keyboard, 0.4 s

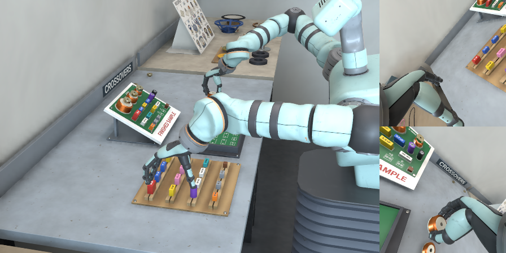R 87 612 1647, 0 100 0, -74 0 68, 34, tips 13 14 105, 18 59 105, 3 61 105. L -36 544 909, 0 100 0, 96 0 -26, 81, tips 13 10 103, 18 -89 104, 3 -90 105. Base. Camera 1538, 0 41 91, 100 -1 0

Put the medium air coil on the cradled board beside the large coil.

R> a21 s100 x15
